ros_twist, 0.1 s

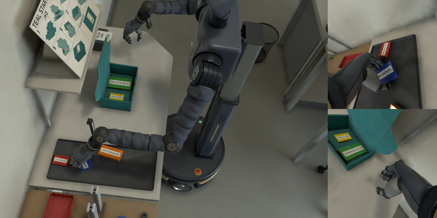R 426 -238 162, -16 -6 -99, 93 34 -17, 30, tips 15 24 124, 21 69 125, 4 69 125, -13 70 122, -27 71 109. L 569 448 18, 0 0 -100, -82 -57 0, 57, tips 15 -10 124, 21 -81 126, 4 -83 125, -13 -83 122, -27 -68 109. Base. Camera 261 1092 1531, -3 -55 -83, -99 -10 10

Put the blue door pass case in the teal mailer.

right_twist: {linear: {x: 0.000, y: 0.000, z: 0.000}, angular: {x: 0.00, y: 0.00, z: 0.00}}
right_gripper: {position: 0.030}
right_thumb: {thumb_x: 0.000, thumb_y: 0.000, thumb_z: 0.000}
right_index: {index_x: 0.000, index_y: 0.000, index_z: 0.000}
right_middle: {middle_x: 0.000, middle_y: 0.000, middle_z: 0.000}
right_ring: {ring_x: 0.000, ring_y: 0.000, ring_z: 0.000}
right_little: {little_x: 0.000, little_y: 0.000, little_z: 0.000}
left_twist: {linear: {x: 0.000, y: 0.000, z: 0.000}, angular: {x: 0.00, y: 0.00, z: 0.00}}
left_gripper: {position: 0.039}
left_thumb: {thumb_x: 0.005, thumb_y: -0.067, thumb_z: -0.010}
left_index: {index_x: 0.000, index_y: 0.033, index_z: -0.004}
left_middle: {middle_x: 0.000, middle_y: 0.016, middle_z: 0.000}
left_ring: {ring_x: 0.000, ring_y: 0.000, ring_z: 0.000}
left_little: {little_x: 0.000, little_y: 0.000, little_z: 0.000}
cmd_vel: {linear: {x: 0.000, y: 0.000}, angular: {z: 0.00}}
